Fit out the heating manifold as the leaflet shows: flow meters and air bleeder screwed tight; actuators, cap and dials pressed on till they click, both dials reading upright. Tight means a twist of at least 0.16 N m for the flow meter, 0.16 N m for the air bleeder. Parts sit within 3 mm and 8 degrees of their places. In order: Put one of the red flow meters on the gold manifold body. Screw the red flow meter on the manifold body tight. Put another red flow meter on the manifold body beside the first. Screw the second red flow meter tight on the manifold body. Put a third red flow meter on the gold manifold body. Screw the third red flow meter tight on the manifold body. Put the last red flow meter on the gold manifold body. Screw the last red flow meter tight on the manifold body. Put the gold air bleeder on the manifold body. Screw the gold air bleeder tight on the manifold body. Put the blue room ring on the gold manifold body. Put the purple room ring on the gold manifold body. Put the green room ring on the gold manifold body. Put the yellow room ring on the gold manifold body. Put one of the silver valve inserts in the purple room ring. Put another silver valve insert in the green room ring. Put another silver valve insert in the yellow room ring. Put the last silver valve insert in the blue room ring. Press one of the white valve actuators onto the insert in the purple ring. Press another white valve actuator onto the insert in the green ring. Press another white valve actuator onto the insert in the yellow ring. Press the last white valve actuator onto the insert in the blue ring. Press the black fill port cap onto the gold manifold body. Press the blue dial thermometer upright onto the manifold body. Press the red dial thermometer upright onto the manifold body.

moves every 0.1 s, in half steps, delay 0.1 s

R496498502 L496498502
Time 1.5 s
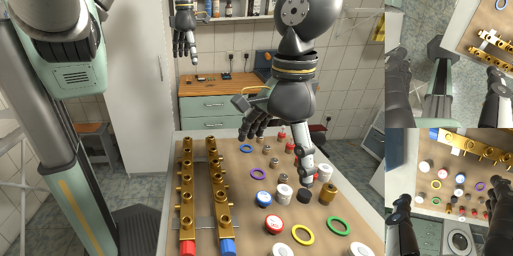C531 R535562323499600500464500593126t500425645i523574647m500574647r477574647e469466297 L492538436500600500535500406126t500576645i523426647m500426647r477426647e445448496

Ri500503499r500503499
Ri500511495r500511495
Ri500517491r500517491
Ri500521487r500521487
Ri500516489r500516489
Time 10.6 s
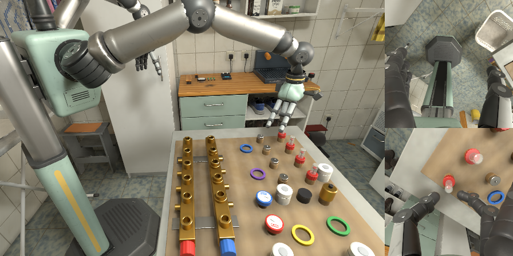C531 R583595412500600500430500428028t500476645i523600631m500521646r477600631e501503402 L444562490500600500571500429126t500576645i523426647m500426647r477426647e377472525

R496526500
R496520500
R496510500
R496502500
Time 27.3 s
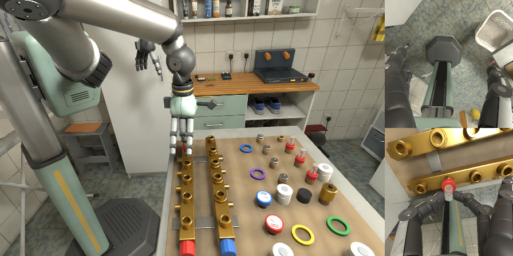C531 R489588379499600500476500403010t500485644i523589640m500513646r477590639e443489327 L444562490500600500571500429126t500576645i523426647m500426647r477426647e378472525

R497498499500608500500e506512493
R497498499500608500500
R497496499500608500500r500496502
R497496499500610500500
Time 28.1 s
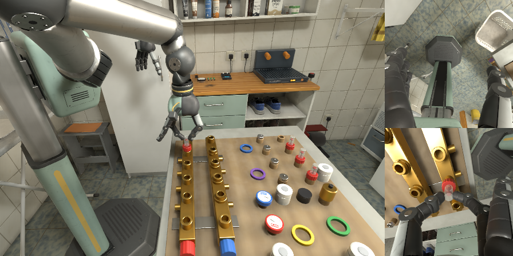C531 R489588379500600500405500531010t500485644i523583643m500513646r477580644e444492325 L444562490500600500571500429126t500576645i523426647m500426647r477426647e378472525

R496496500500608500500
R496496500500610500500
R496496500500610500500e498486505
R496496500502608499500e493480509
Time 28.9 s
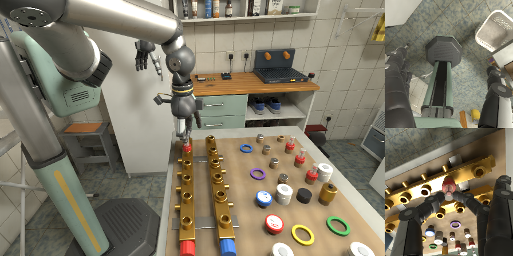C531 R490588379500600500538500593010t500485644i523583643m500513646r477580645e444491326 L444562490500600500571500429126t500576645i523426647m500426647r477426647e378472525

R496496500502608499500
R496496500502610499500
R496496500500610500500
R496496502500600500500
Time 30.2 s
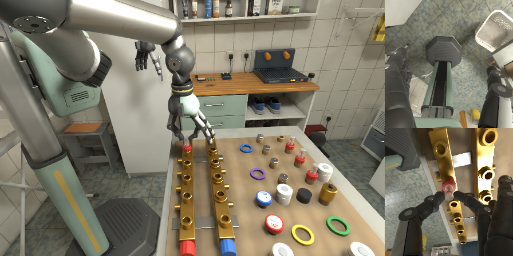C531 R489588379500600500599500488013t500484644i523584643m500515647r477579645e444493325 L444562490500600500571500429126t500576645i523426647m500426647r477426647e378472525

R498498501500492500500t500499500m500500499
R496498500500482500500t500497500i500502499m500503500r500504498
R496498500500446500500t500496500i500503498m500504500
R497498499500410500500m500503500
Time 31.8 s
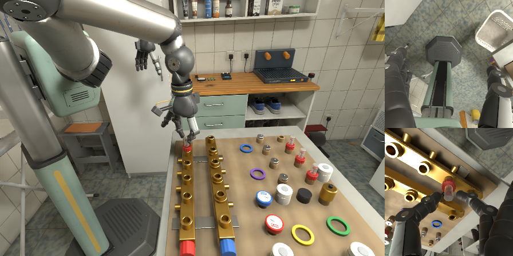C531 R489588379500600500431500572023t500479645i523600632m500520647r477602629e443489327 L444562490500600500571500429126t500576645i523426647m500426647r477426647e378472525

R498498501499392498500i500504496
R496498500500390500500i500504496
R496496500500390500500
R497498499499390498500
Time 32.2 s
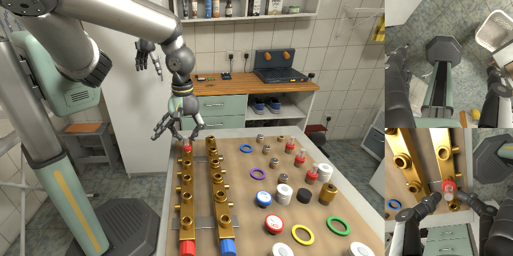C531 R489588379500600500400500499023t500479645i523600632m500520647r477602629e443488328 L444562490500600500571500429126t500576645i523426647m500426647r477426647e378472525

R497498499499392498500
R497498499500390500500
R496498502500390500500
R496498502499392498500
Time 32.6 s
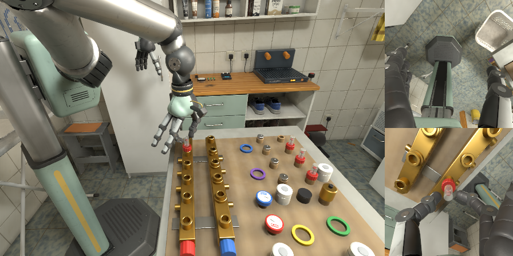C531 R489588379500600500433500426023t500479645i523599632m500520647r477602629e442486329 L444562490500600500571500429126t500576645i523426647m500426647r477426647e378472525

R497498499499392498500
R497498499500390500500e507516491
R497498499500390500500e508528483
R497498499500392500500
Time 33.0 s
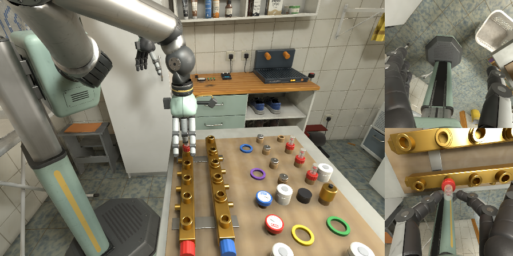C531 R489588379500600500509500400023t500479645i523599632m500520647r477602629e443486329 L444562491500600500571500429126t500576645i523426647m500426647r477426647e378472525

R497500499499392498500
R496500502499398498500
R496500500500436500500
R496498500500478500500
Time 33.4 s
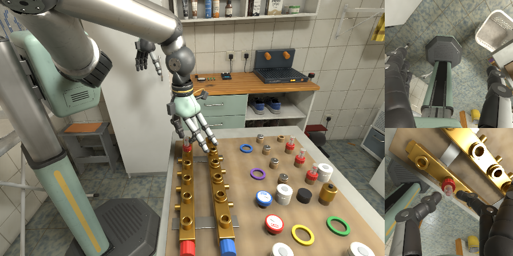C531 R489588379500600500578500437023t500479645i523599632m500520647r477602629e443487328 L444562490500600500571500429126t500576645i523426647m500426647r477426647e378472525

hold
hold
R498498501500502500500t500502500i500503497m500497500
Rt500505500m500494500
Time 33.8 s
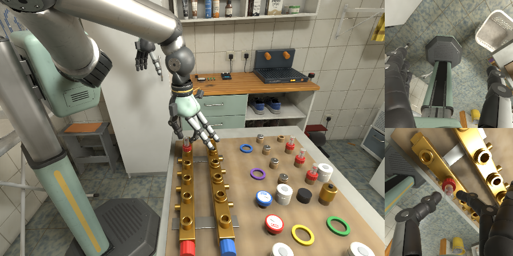C531 R489588379500600500584500445023t500479645i523599632m500520647r477602629e443487328 L444562490500600500571500429126t500576645i523426647m500426647r477426647e378472525

R498498501500504500500t500505500
R497498499500506500500t500505500m500495500
R496498500500508500500t500502499m500496498
R496498500500518500500t500507497i500502498m500488495r500497503
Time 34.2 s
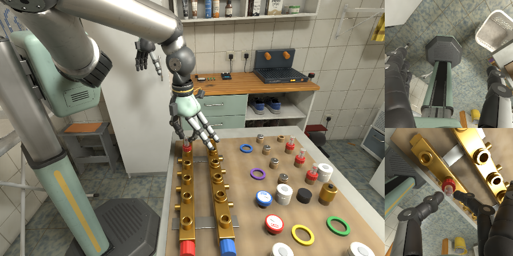C531 R489588379500600500582500443014t500483645i523599633m500515647r477602629e443487328 L444562490500600500571500429126t500576645i523426647m500426647r477426647e378472525

R497498499500554500500t500512495i500499501m500480491r500494505
R497498499500590500500t500514494i500496503m500478489r500494505
R496498502500606500500i500494504m500479490r500494505
R496498502500608500500i500494504r500494505
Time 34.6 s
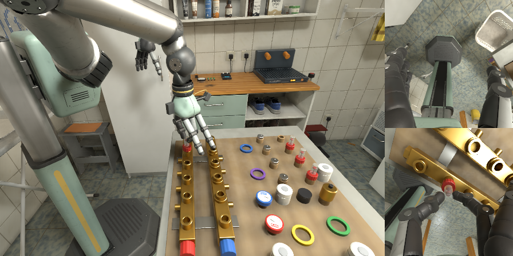C531 R489588379499600500554500416010t500484644i523596635m500512646r477598633e443487328 L444562490500600500571500429126t500576645i523426647m500426647r477426647e378472525

R496496502500608500500i500493504m500479490r500493505
R496496502500610500500i500493504r500493505e505514491
R498496501500610500500i500493504r500494504
R498496501500610500500i500493504r500494503
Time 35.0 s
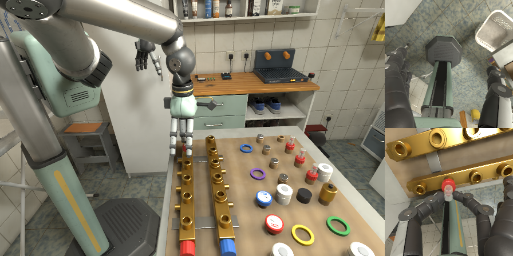C531 R489588379499600500476500403010t500485644i523588640m500512646r477590639e444489327 L444562490500600500571500429126t500576645i523426647m500426647r477426647e378472525

R498496501500608500500i500493504r500496502
R498496501500608500500i500494503r500497502
R497496499500610500500r500495502
R497496499499610498500
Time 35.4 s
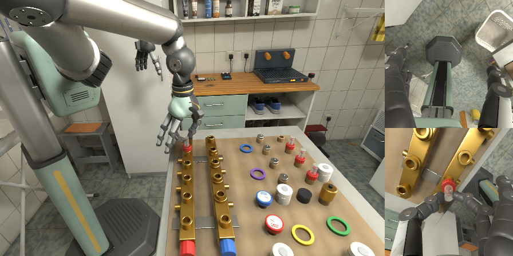C531 R489588379499600500413499451010t500485644i523580644m500513646r477585642e444491326 L444562490500600500571500429126t500576645i523426647m500426647r477426647e378472525

R497496499499610498500r500498501
R497496499502610499500i500499500r500497501
R497496499502610499500
R497496499500608500500
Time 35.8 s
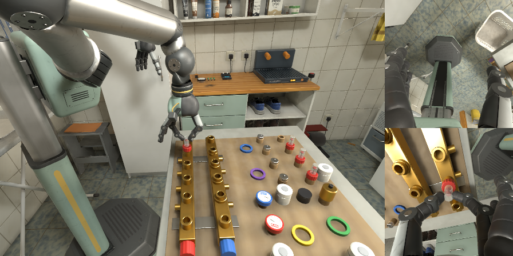C531 R489588379500600500405500531010t500485644i523578645m500513646r477581644e444492325 L444562491500600500571500429126t500576645i523426647m500426647r477426647e378472525

R497496499500608500500
R497496499500610500500
R497496499500610500500
R497496499500610500500e499484507
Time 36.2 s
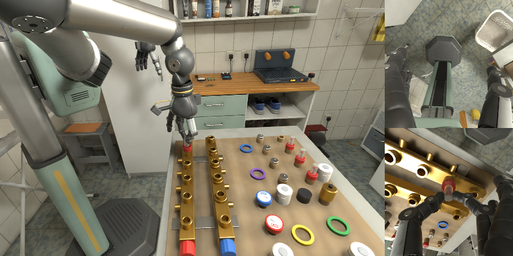C531 R489588379500600500458500591010t500485644i523578645m500513646r477578645e444493325 L444562490500600500571500429126t500576645i523426647m500426647r477426647e378472525

R497496499500608500500
R497496499500610500500
R497496499502610499500
R496496500502610499500
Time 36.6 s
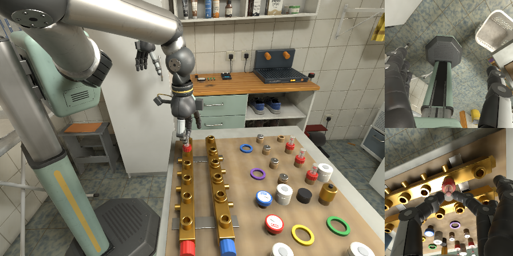C531 R489588379500600499538500593010t500485644i523578645m500513646r477578645e444492326 L444562491500600500571500429126t500576645i523426647m500426647r477426647e378472525

R496496500500608500500
R496496500501610502500
R496496500501610502500
R496496500500602500500
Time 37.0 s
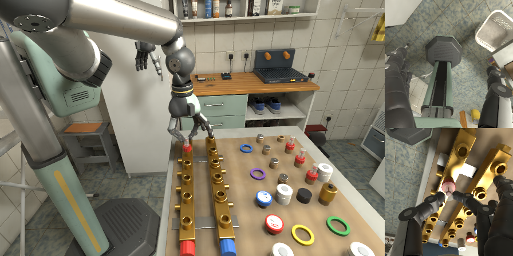C531 R490588379500600500594500535010t500485644i523578645m500513646r477578645e444493325 L444562490500600500571500429126t500576645i523426647m500426647r477426647e378472525

R496496500500562500500
R496494500500524500500
hold
hold
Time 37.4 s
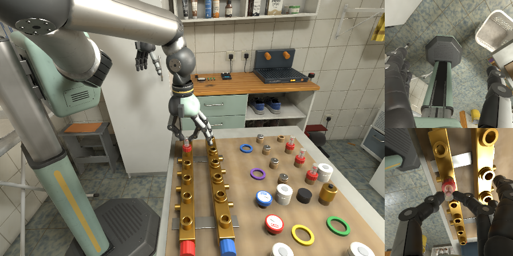C531 R489588379500600500599500487010t500485644i523578645m500513646r477578645e445493325 L444562490500600500571500429126t500576645i523426647m500426647r477426647e378472525

R496496500500498500500t500510496m500484493
Rt500503499m500494498
R496494500500496500500t500499500m500501500
R496496500500494500500
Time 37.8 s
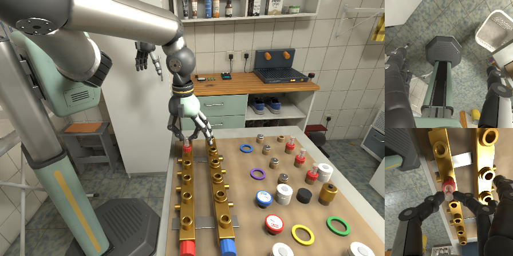C531 R489588379499600500599500487011t500485644i523578645m500513646r477578645e445493325 L444562490500600500571500429126t500576645i523426647m500426647r477426647e378472525

R497496499500492500500t500499500
R498498501499482498500t500499500m500500499
R498498501499446498500t500497500m500502499
R496498500500410500500t500492500i500508496m500508500r500508496
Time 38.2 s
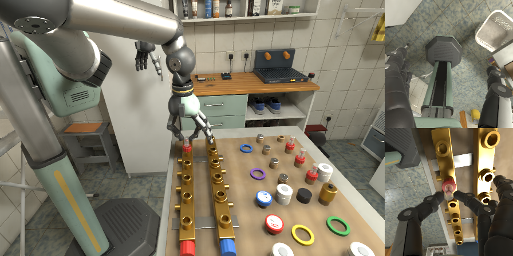C531 R489588379500600499600500495014t500483645i523578645m500515647r477578645e445493325 L444562490500600500571500429126t500576645i523426647m500426647r477426647e378472525

R496498500500392500500t500489500i500514493m500511500r500514492
R497500499500390500500i500514492r500514492
R498506501500390500500i500513491r500513492
R498514501500390500500i500512491r500510493
